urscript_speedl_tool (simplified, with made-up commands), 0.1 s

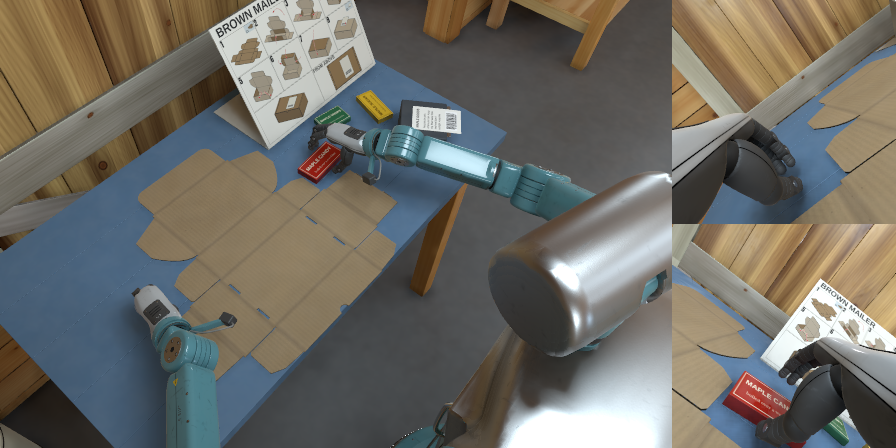R 5 963 856, -40 90 17, -69 -42 59, 60, tips 15 9 125, 21 84 126, 4 85 125. L -309 976 476, -22 90 38, 69 42 -59, 14, tips 15 -32 124, 21 -61 125, 4 -62 125. Base. Camera 1823, 3 82 57, 100 -3 0

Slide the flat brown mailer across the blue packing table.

right: speedl(in_tool([-0.006, -0.008, 0.022, 0.00, 0.00, 0.00]), a=5)
right: rq_move(95)
right: set_thumb([0.000, 0.000, 0.000])
right: set_index([0.000, 0.000, 0.000])
right: set_middle([0.000, 0.000, 0.000])
left: speedl(in_tool([0.002, 0.027, 0.013, 0.00, 0.00, 0.00]), a=5)
left: rq_move(216)
left: set_thumb([0.000, 0.000, 0.000])
left: set_index([0.000, 0.000, 0.000])
left: set_middle([0.000, 0.000, 0.000])
set_base([0.000, 0.000, 0.00])
